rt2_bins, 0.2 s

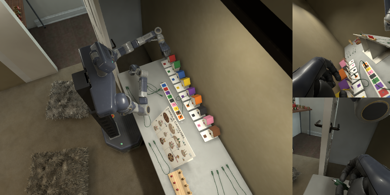R 260 250 163, -41 26 -88, 20 96 19, 1, tips 19 34 107, 19 56 108, 6 45 64, -10 43 57, -22 41 52. L 579 188 283, 0 -50 -87, -1 87 -50, 12, tips 18 -28 106, 18 -65 107, 7 -44 75, -10 -41 66, -21 -39 59. Base. Camera 79 -742 1607, 14 43 -89, 93 -37 -3

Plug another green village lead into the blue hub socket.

0 115 140 90 113 132 145 255 128 129 128 128 128 127 128 128 128 128 128 128 128 128 127 128 128 128 128 128 128 223 128 128 128 128 128 128 128 128 128 128 128 128 128 128 128 128 128 128
